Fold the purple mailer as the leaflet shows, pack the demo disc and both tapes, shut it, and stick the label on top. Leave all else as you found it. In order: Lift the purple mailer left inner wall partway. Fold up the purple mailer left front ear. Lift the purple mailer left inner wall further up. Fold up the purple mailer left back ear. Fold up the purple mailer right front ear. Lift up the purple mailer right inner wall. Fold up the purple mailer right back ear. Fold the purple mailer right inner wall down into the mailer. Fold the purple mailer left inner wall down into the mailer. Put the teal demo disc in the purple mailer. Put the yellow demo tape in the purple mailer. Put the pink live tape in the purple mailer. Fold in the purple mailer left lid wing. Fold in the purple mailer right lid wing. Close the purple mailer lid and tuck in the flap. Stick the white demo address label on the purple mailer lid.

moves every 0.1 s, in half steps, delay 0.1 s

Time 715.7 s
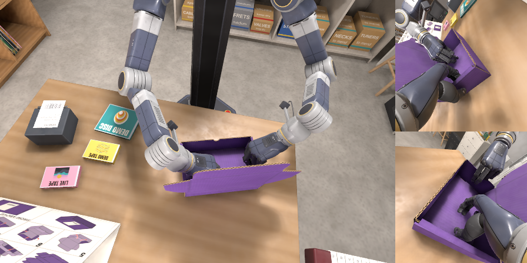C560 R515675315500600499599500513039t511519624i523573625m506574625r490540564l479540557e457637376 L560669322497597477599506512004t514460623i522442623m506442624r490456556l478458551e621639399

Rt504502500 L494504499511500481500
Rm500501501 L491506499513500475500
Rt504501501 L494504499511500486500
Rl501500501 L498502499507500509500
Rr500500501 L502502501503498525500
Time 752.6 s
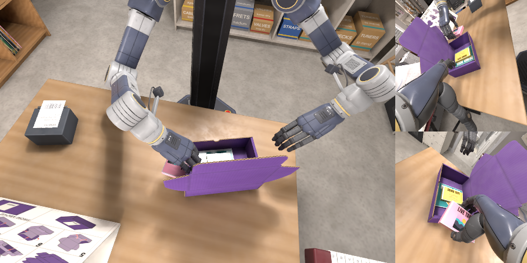C560 R503651318499600500598501480065t515507624i521587625m504587625r487587622l473584609e447637380 L588644336500600502592499538096t515536606i521370607m504370608r487369604l470376585e635628406

R607502513501462498500
R607502513500462500500
R599502513498464499500
R559500510498476499500
R519500504
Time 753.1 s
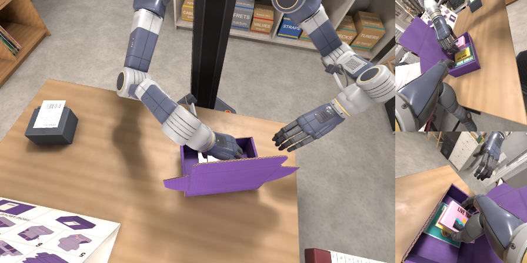C560 R529652321499600500599501513065t515508624i521587625m504587625r487587622l473584609e460631369 L588644336500600502592500538096t515536606i521370607m504370608r487369604l470376585e635628406

hold
hold
hold
hold
hold
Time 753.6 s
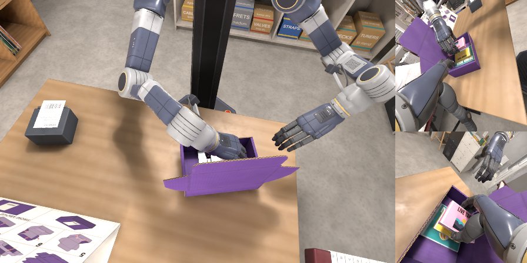C560 R529652321500600500599500513065t515507624i521587625m504587625r487587622l473584609e460631369 L588644336500600502592500538096t515536606i521370607m504370608r487369604l470376585e635628406

hold
R496498502
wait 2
R497498501
Re495494497
hold
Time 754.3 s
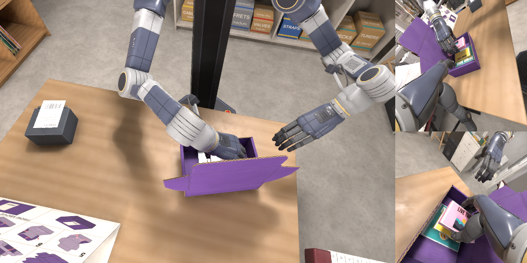C560 R529652320500600500599500513065t515507624i521587625m504587625r487587622l473584609e460630369 L588644336500600502592500538096t515536606i521370607m504370608r487369604l470376585e635628406

R499514497
R501544491
R502562489
R501558494
R498546499t500512500i500495500m500496500r500498500
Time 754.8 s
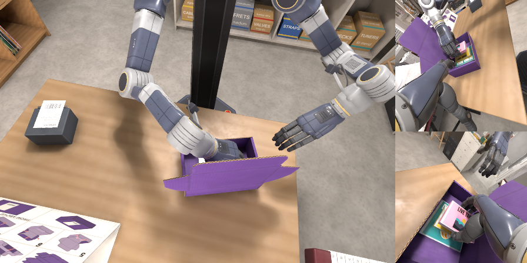C560 R529662318500600500599500513065t515507624i521587625m504587625r487587622l473584609e461633371 L588644336500600502592500538096t515536606i521370607m504370608r487369604l470376585e635628406

R497528501t501500500i500499500m500499500r500499500
R499514502t500499500i500502500m500502500r500502500l500502500
Rt500498500i500503500m500503500r500503500
Rt499497500i500504500m500504500r500505500
Rt499492500i500507500m500507500r500508500l500510497
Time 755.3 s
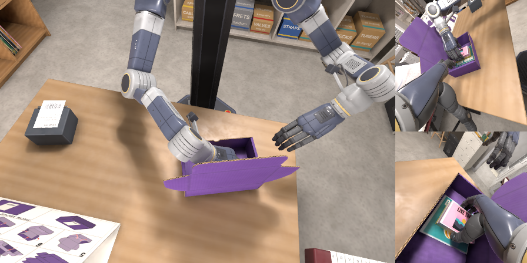C560 R529668318500600500599500513070t516504624i521590625m504589625r487589622l473585609e461634372 L588644336500600502592500538096t515536606i521370607m504370608r487369604l470376585e635628406

Ri500505500l500511497
Rt500496500
hold
hold
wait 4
R498472503501502498500 L496494491506486513500t500493506i500508507m500508507r500508508l502508508
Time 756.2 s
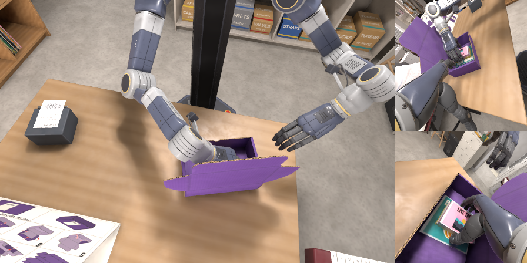C560 R529668318500600500599500513083t515497624i521595625m504596625r487596622l473597606e461634372 L588644336500600502592500538096t515536606i521370607m504370608r487369604l470376585e635628406

R498450503499504497500t500504500i500496500m500496500r500496500l500497501 L496490479515470525500t500488509i500512510m500512510r500512510l502511511
R496452502499510497500t500512500i500488500m500488500r500489500l500490503 L497490475518464529500t500489509i500511510m500512510r500512510l502512511
R493466503500514496500t500512500i500488500m500488500r500489500 L495490474517462531500t500492506i500512509m500513509r500513509l500511509
R491474504500516493500t500511500i500488500m500488500r500489500l500488501 L496494476517462531500t500495503i500513508m500513507r500512508l500512508
R492480505500518493500t500511500i500488500m500488500r500488500l500487500 L496496476517464531500t500496502i500516507m500513505r500513506l500512507e489516507
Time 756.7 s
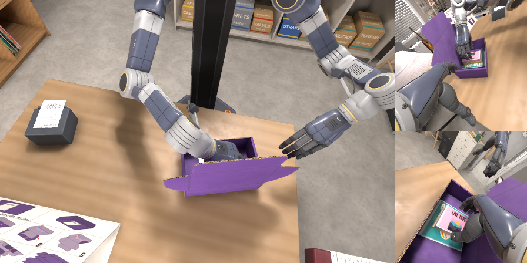C560 R528658318503600500600497504060t515509624i521584625m504584625r487585622l473587609e459635373 L586642330474596512576513564096t515523617i521385620m504386621r487385618l472394601e632632406

R492482505500518493500t500510500i500488500m500488500r500488500l500489500 L496498476517464531500t500496502i500516504m500512502r500514503l500508504
R492482505500518493500t500510500i500488500m500488500r500488500l500490500e486510512 L496500476517464531500t500494503m500511501r500513501l500508504
R492486505500518493500t500509500i500495500m500495500r500494500l500495500 L496502476517464531500t500492504i500510500m500513500r500511500l500511503
R493488503500518493500t500504500r500495500l500496500 L494502478518464529500t500492504i500513500m500513500r500511500l500512502
R495492504500516496500t500504499i500496499m500498499 L496504479518464529500t500490503i500513500m500513500r500511500l500506501
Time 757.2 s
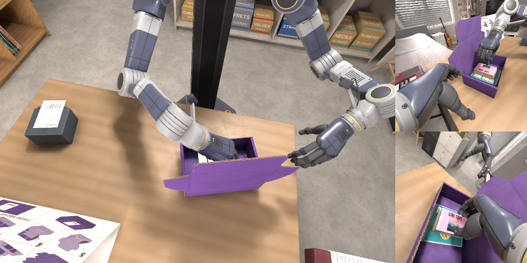C560 R527654319510600498599490487030t515523625i521568625m504569625r487570622l473571609e456638377 L584642323443581512545518588093t515514622i521407625m504406625r487406622l472412609e627639409

R495496504500512496500t500502500i500498500m500498500 L495506481517464531500t500490502i500511500m500512500r500511500l500504500
R495500504500510496500t500505499i500497500 L493510480517464531500t500492501m500505500r500504500
R495506504499510497500t501512498i500495499m500497500 L494514478518464529500t500487500m500504500r500505500
R496510502499508497500t500503500i500499500m500499500 L494518475518464529500t500488500e475522518
R496516502t500497501i500502500 L494520471517466526500t500489499
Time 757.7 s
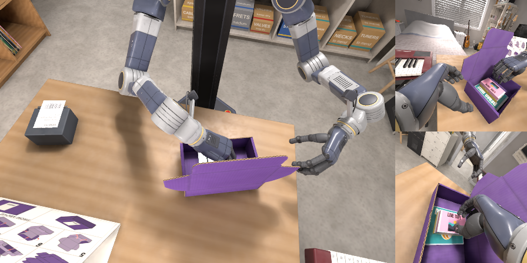C560 R526654320513599497596487476017t516532623i521563625m504566625r487567622l473570609e456642381 L582644316420560500508510599063t515497625i521420625m504419625r487418622l472418609e620646414

R499520502498502499500 L499518460513474522500t500499500i500501500
R499524502m500501500 L501512444507480516500t500495500i500504500m500502500
R499526502 L505506426505488508500i500501500m500500501
R499526502 L505502414t500493500i500502500m500501500
R499526502 L490498427t501487499i500505500m500503500
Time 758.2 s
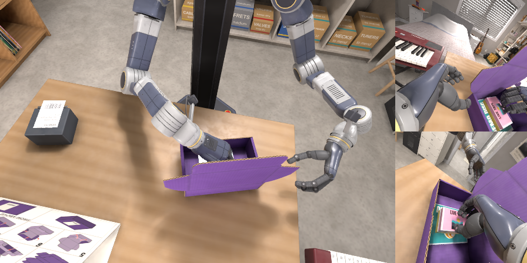C560 R526660319514599496596486475024t515527624i521566625m504567625r487567622l473570609e456644385 L582647300412547490488500599052t515488624i521422625m504421625r487420622l472418609e619643404

R499524502 L472496449t500498500i500498500m499500500
R498520503 L453496474m500499500e494490475
R500526504 L444498492m500498500e492500490
R501526503 L461500500
Rt499497501 Lt500501500
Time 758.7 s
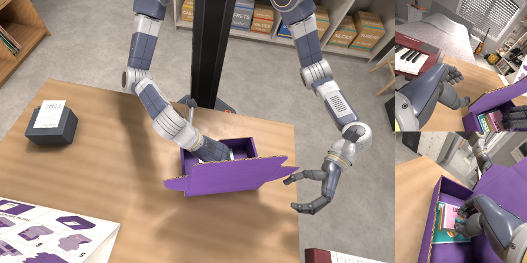C560 R526663319514599496596485475022t515530623i521566625m504567625r487567622l473570609e456645386 L572647290413548490488500599049t515485624i521421625m504421625r487420622l472418609e617640398

Rt499495501 Lt500501500
Rt499495502
Rt499494502 L500500500499500502500
L500500500
R502526504t498494502 L499500513
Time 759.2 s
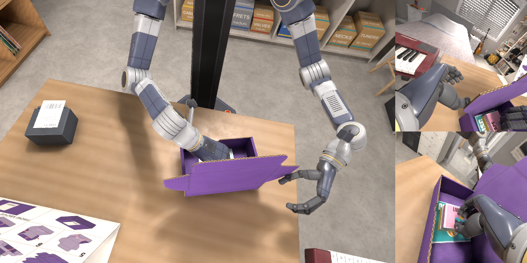C560 R526663319513599496596486475022t516529623i521566625m504567625r487567622l473570609e456645385 L572647290412547489488501599050t515485624i521421625m504421625r487420622l472418609e617641398

Rt498493502 L495500539
L488498556
Rt498492502 L476498556
L462498545t500498500i500501500m500501500r500503500l500502500
Rt498491502 L450500533t502493500i500505500m500503500e488516523
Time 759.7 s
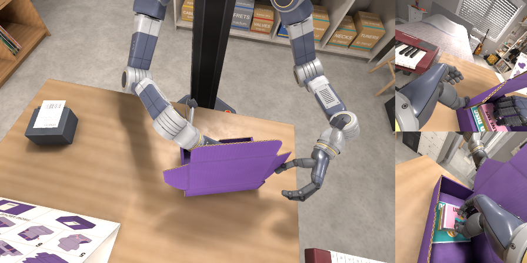C560 R526663319513599496596486475023t515529624i521566625m504567625r487567622l473570609e456645385 L569647301412547488487501599045t513481624i521421625m504421625r487420622l472419609e614647408

L447500522t504486498i500510499m500506499r500506500l500506500
Rt498491502 L451502512t505476493i499516497m500509498r500506500l500506500
L459502503t505472490i499518496m500512498
L468502499t501514503i500497501m500501501
L473500498t500516506m500502502r500506500l500505500
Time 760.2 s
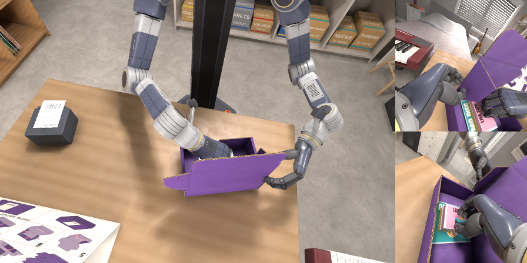C560 R526663319513599496596486475023t515528624i521566625m504567625r487567622l473570609e456645385 L559647305412547489488501599009t515457618i520434623m504432624r487428622l472426609e612649410

Rt499490502 L474500496t501510504i500498501m500498501r500506500l500506500
L478500494t501496500i500502500
L482502494t502493499i500503500m500501499r500502499l500503500
Rt498489502 L484502495r500502499
L485500494i500502500
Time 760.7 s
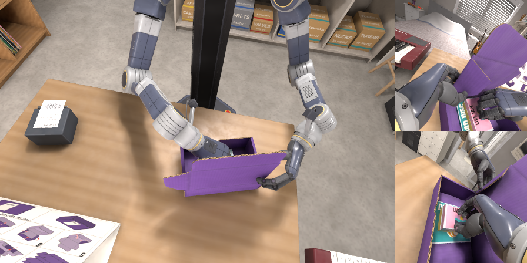C560 R526663319513599496596486475023t515528624i521566625m504567625r487567622l473570609e456645385 L554647304412547489488501599021t514468623i521432625m504431625r487433622l472432609e611649408

Rt498488503 L485500494t501497499m500501500l500501500
L490502494t501496499i500502500m500502500
L491502495t501495499i500503500l501501500
L491500495t502494499i500503499m500502500l501501500
Rt499487501 L491500495t502493499i500504499m500502500r500501500l500502500
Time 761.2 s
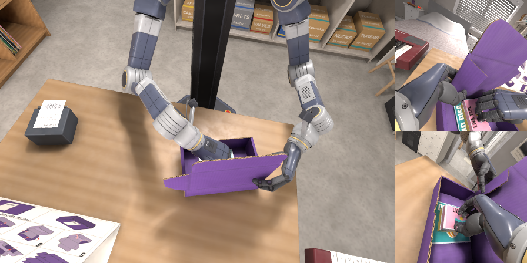C560 R526663319513599496596486475023t515528625i521566625m504567625r487567622l473570609e456645385 L551647303412547489488501599016t514465622i521434625m504433624r487434621l472433609e611649406

L491500495t502493498i500505499m500502500
L493500496t501493498i500505499m500503499l500502500
Rt499487501 L495500497t501493498i500505499m500503499r500501500l500502500
Lt501493498i500505499
Li500505499m500502500r500501500
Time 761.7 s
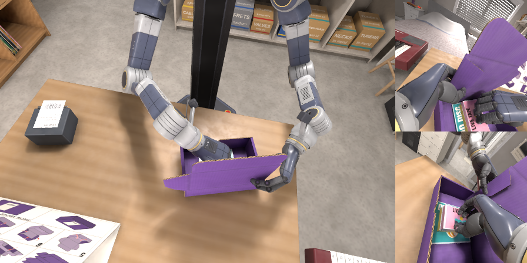C560 R526663319513599496596486475024t515528624i521566625m504567625r487567622l473570609e456645385 L550647302412547489488501599006t515458621i521438624m504437624r487435621l472436609e611649406

Lt501492497i500506498m500502500r500502500l500501500
Rt498487502 Lt502490497i500508498m500503500l500502500
Lt501495498i500504499m500501499r500501500l500501500
L500500500t500501500i500499500m500499500r500499500l500499500
L502500501t500502500i500498500m500498500r500497500l500497500
L503500499t500503500i500497500m500497500r500495500l500496500
L505500499t500503500i500496500m500496500r500495500l500495500
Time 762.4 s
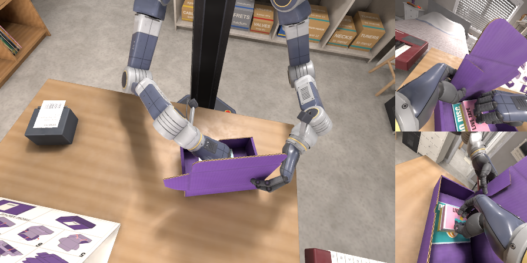C560 R526663319513599496596486475024t515528624i521566625m504567625r487567622l473570609e456645385 L550647302412547489488501599011t514461622i521436624m504436624r487434621l472435609e611649406

L507502500t500503500m500496500l500495500
L509502501t500510501i500493501m500493501r500494500l500490500
L509500501t500519502i500490501m500490501r500491500l500488500
L509500501t500521501
L510500503t501519500i500495500
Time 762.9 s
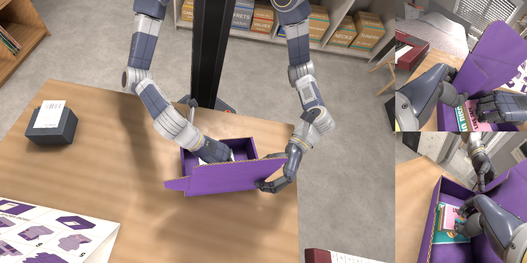C560 R526663319513599496596486475024t515528624i521566625m504567625r487567622l473570609e456645385 L553647303412547489488501599041t514481624i521425625m504424625r487424621l472421610e611649407

L513500505t501512499l501499500
Rt499486501 L515500506t501507500
L518500506t501504500i500497500m500497500r500498500l500498500e509498508
L522500506t501502500
Rt499487502 L538500506t500496501i500498500m500498500
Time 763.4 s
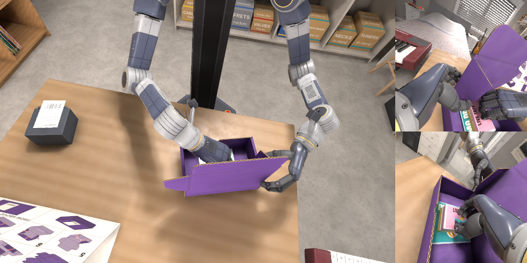C560 R526663319513599496596486475024t515527623i521566625m504567625r487567622l473570609e456645385 L558647304412547489488501599058t516494624i521421625m504421625r487421621l472419610e613649409

L560500508t500493501
L578500507t499493501
Rt499487503 L582500507
L561500506
L527500502t500499500
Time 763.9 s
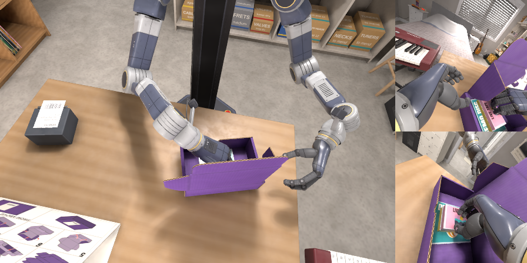C560 R526663319513599496596486475024t515527624i521566625m504567625r487567622l473570609e456645385 L576647306412547489488501599051t515487625i521421625m504421625r487421621l472418610e616648412

Rt499488502
hold
hold
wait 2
L498502499
hold
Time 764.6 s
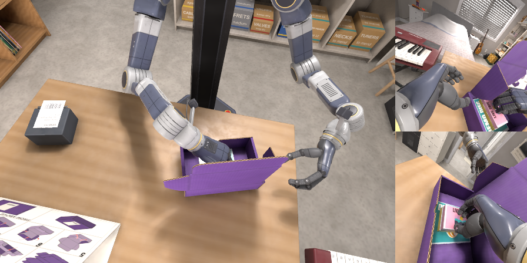C560 R526663319513599496596486475024t515528624i521566625m504567625r487567622l473570609e456645385 L577647306412547489488501599051t515486625i521421625m504421625r487421621l472418610e616648412

hold
hold
L470500496t500496500i500502500m500501500r500503500l500503500e499498497
L440500495t501486498i500507499m500503499r500505500l500506500e494502494
L429500495t500495500i500505500m500505500l500504500
L432500497t500496500i500504500m500508500r500505500l500504500
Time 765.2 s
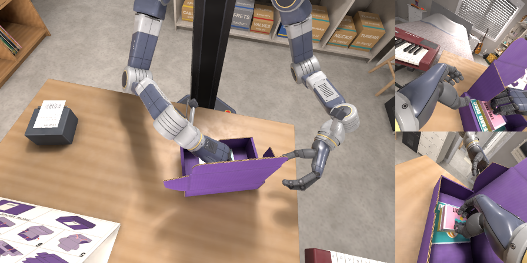C560 R526663319513599496596486475024t515528624i521566625m504567625r487567622l473570609e456645385 L569647306412547489488501599039t515478624i521425625m504422625r487424621l472423610e614648411

L443498498t499499501i500503501m500504501r500505500l501504500
L455500501t500497500i500504500m500505500
L465500500t500497500i500505500m500504500r500503500l500504500
L473502498t501491498i500505499m500503499r500505500l500505500
L477500496t502482495i500509498m500504499
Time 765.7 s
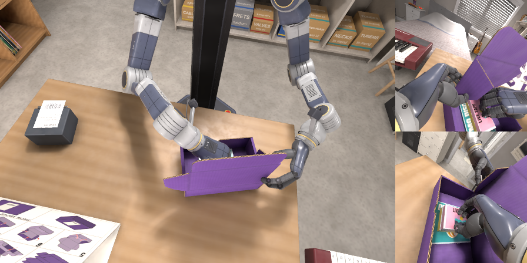C560 R526663319513599496596486475024t515528624i521566625m504567625r487567622l473570609e456645385 L556647305412547489488501599030t514475624i521430625m504430625r487430621l472428610e611650409

L478500494t504474491i499513496m500507497
L481500493t504476490i499514495m500508497r501505499
L484502492t503482492i500513495m500507497r501507498
L486500492t501490496i500511497m500505499r500504499
L485500494t501487495i500514496m501508498l500505500
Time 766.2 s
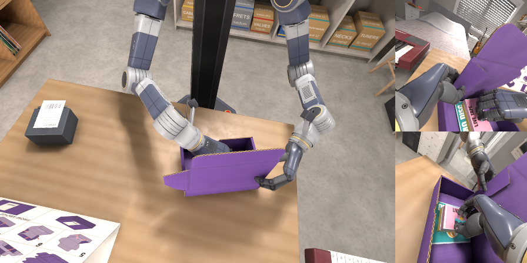C560 R526663319513599496596486475024t515527624i521566625m504567625r487567622l473570609e456645385 L553647303412547489488501599002t516455618i521439622m504438622r488437620l473431610e611649407

L482500494i500515496m501508499
Rt500489502 L481502493t502485494i500515495m500508498r500502500l500505500
L482502494t502484493i499516494m500509497l500504500
L484502495t502483493m500509497r501503499
Rt502490501
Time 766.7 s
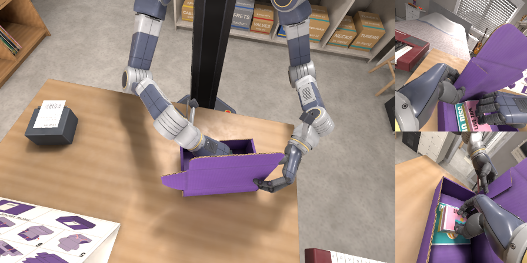C560 R526663319513599495596486475026t513526624i521566625m504567625r487567622l473570609e456645385 L552647301412547488487501599001t515457620i520441623m504440623r487438621l472438610e611648405

L484504500
Rt503491501
Rt504492502 Lt502482492i500517494m501510496l500502500
hold
Rt504492502
Rt504493502 L485504502
hold
Rt505493502
hold
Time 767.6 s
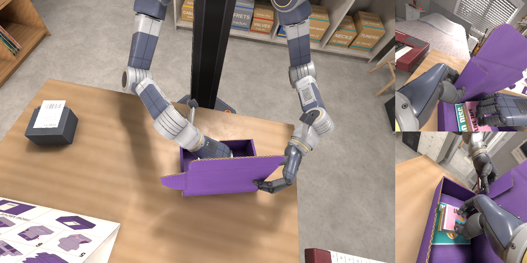C560 R526663319513599495596486475025t514527624i521566625m504567625r487567622l473570609e456645385 L552646301412547488487501599001t515457620i520442624m505441624r488439620l472440610e611648405

Rt505493502
hold
Rt505494502 Lt501486495i500512495m500507497l501501499
L484504500t500495498i500504498m500502499r500501500l500501500
L484504500501504498500t500501500i500499500m500499500r500499500l500499500
L485504498501506498500t500502500i500498500m500498500r500497500l500497500
Rt506494502 L488504497t500503500i500497500m500497500r500496500l500497500
L498502496502504501500t501503500i500496500m500496500r500495500l500495500
Rt505492502 L505502499t501507501i500495500m500495500r500496501l500491500
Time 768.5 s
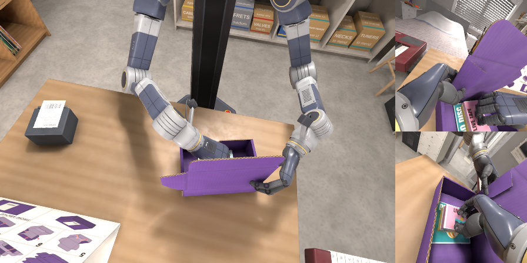C560 R525663319513599495596486475023t515529624i521566625m504567625r487567622l473570609e456645385 L549647300412547491490500600009t514462621i520438624m504438624r488436620l472438609e611647403

L509502501500502500500t501519503i500488501m500488501r500489501l501488500
L511500504t501522502l501489500e510496503
Rt505491502 L513500505t501520502r499493501l500492500
L516500508t500513500i501497500l500497500
L518500509t500512499i501495500m500495500r499495500l500495500
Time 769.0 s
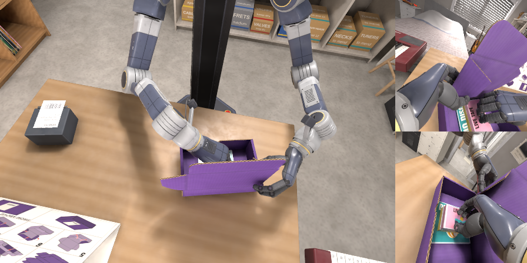C560 R526663319513599495596486475024t515528624i521566625m504567625r487567622l473570609e456645385 L552647301412547492492500600046t516487624i520426625m504426625r488424622l473423610e613647404

L522500506t500508499r500496500
L526502504t500497500
L533502503t500492501
Rt505491501 L549500504t500492501
L562500505
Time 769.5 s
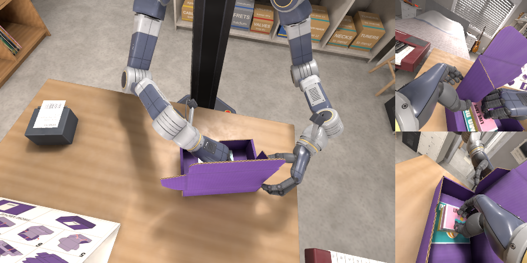C560 R526663319513599495596486475024t515528624i521566625m504567625r487567622l473570609e456645385 L560647303412547492491500600053t515489624i521422625m504421625r487420622l473419610e614647407

L574500505t500498500
Rt504491502 L574500505e521490508
L547498503e517490503
hold
hold
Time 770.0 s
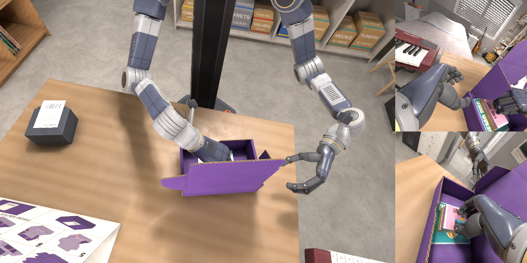C560 R526663319513599495596486475025t515527624i521566625m504567625r487567622l473570609e456645385 L576647304412547492492500600050t515486624i521421625m504421625r487420622l473419610e618646409

hold
R495484513 L473502530489514487500t500492500i500508500m500508500r500509500l500506500
R486444520504500498500t505486502i500506500m500505500r500505500l500505500 L448502560480528474500t500488500i500512500m500512500r500512500l500510500
R473426514505508491500t501486500i500513500m500512500r500511500l500511500 L437498574477534468500t500489500l500510499
R461440511513516487500t497494499r500511500 L438496577477534468500t500496499i500501500m499500500e497506521
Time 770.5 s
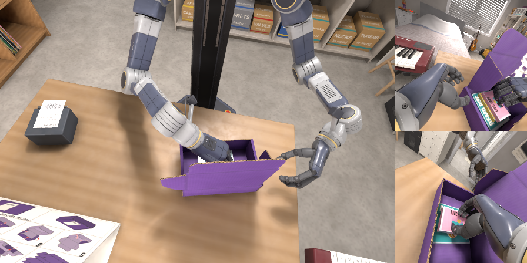C560 R524656321514599497596486474038t519516626i521570625m504570625r487570622l473572609e455644384 L569648312418557499505510599032t515478624i521431625m504430625r487430622l473426610e616648413

R452466506520524479500t496499498m500507500l500507500 L438500577477534468500t499500500i500501500m500502500l500501500e498506520
R445488502526532476500t497503499 L437502574477534468500t500498500i500501500m500501500l500501500e495506516
R441498502530534474500 L435502573479536469500t501490498i499506499m500504499
R441498502528534473500 L437502574479536469500t500499500i499500500m500501500
R442498503527534474500e491518539 L439502571478534471500t500493499i500503500m500503500
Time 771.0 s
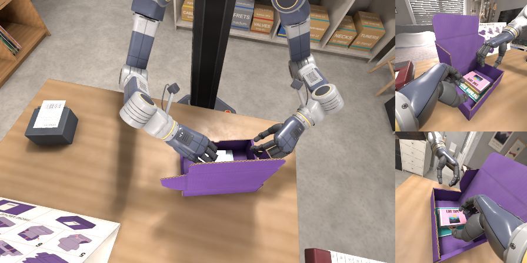C560 R511649322536593512581476446050t515514624i521579625m504579625r487579622l472582609e452648393 L553649332441580507542523588021t516470623i521435625m504433625r487432622l473430609e614650417

R442498503529534475500 L441502563478532471500t499504501i500498501m500499501
R442498500529534475500 L443502541480532472500t500496500i500502500m500501500
R443498498527534474500 L447502515480532472500t500504501i500498500m500499500
R444500492527534474500 L455504482480528474500
R446500484527534474500 L461504456484526476500
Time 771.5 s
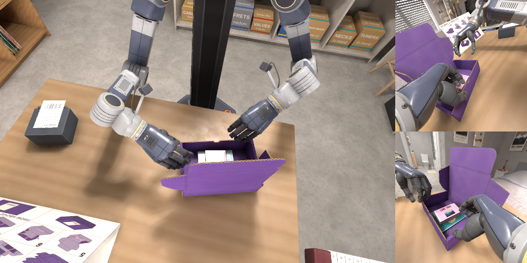C560 R496648322562576518552478417050t515514624i521579625m504579625r487579622l472582609e452652402 L538650343467594503572523566022t515470624i521434625m504434625r487432622l473430609e617645407

R448498474527532474500 L465502430485524479500e504440395
R449498460526532476500 L469502416484522481500e492438400
R453498442525532478500 L474510422486518485500
R459500424524530479500 L481522438488514488500
R471498413518524481500 L489542463492508493500
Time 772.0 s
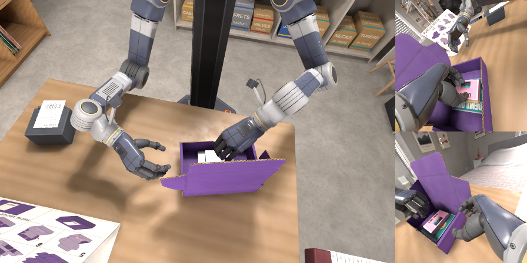C560 R483647310583555513520493402050t515514624i521579625m504579625r487579622l472582609e449650398 L530653323486599495587515546025t515473624i521433625m504433625r487432622l473430609e614632384

R484498406513518487500 L497556486
R496498402506510494500 L501552498
R508498405503504499500 L503542502
R524498426 L502532504
R538500453 L502530504
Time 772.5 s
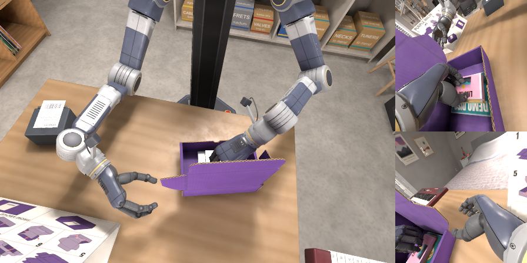C560 R481646284588546508509501400050t515514624i521579625m504579625r487579622l472582609e448637380 L530663319487599493589515544023t516471624i521433625m504433625r487432622l473430609e612636386

R553502478e514496488 L501532503501500498500t499503501
R558502497e513512505
R537502504 Lt499506502
R515500502 Lt499507502
hold
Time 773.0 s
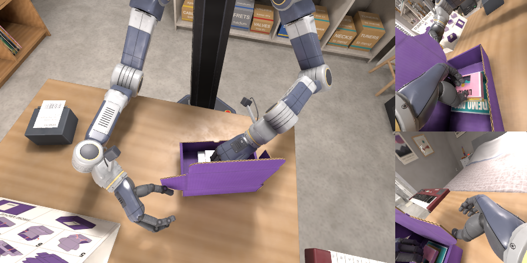C560 R492647281588547508509501400050t515515624i521579625m504579625r487579622l472582609e451637379 L530664319488599493589514544021t516469623i521433625m504433625r487432622l473430609e612635386

Lt498508503
Lt498509503
hold
R499502497 Lt498510503
R500502496 Lt498511503
hold
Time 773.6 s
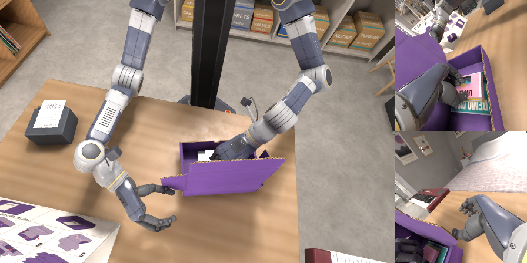C560 R492647281588547508509500400050t515515624i521579625m504579625r487579622l472582609e451637378 L530663319488599493589514544022t516470624i521433625m504433625r487432622l473430609e612635385

Lt497512502
hold
Lt497512502
R497500512 Lt497513502
R492500537
R495502555t500501500i500499500m500499500l500499500
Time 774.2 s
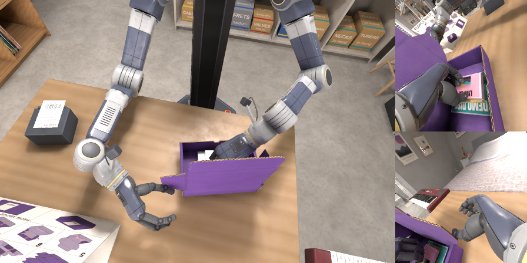C560 R491647284588547508508500400049t515515624i521579625m504579625r487579622l472582609e451640382 L530663319488599493589514544023t515471624i521433625m504433625r487432622l473430609e612635385

R509502559 Lt497514501
R526500553t500503500i500495500m500495500r500496500l500496500
R539500544t501503500i500498500m500499500l500496500
R545502534t502511498i500494499m500497499r500494500l500494500 Lt498514502
R545502522t504522494i500487498m500494498r500495500l500495500
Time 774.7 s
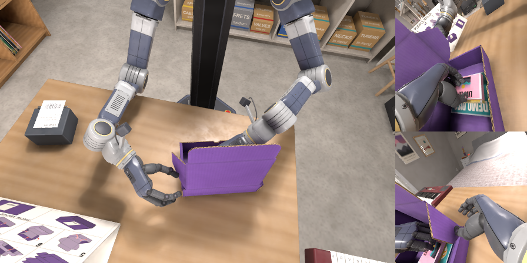C560 R497647297588547507508500400035t513526623i521575625m504576625r487575622l472577609e454649393 L529663319488599493589513544025t515473624i521433625m504433625r487432622l473430609e612635385

R540502510t505531489i499481496m500489498r500496500l500496500
R533502503t504525490i499484496m500490498r500496500l500497500
R532502501t504516494m500493499r500496500l500496500
R532502501i500489497
R535502500t504512496i500486497m501494500r500494500l500494500
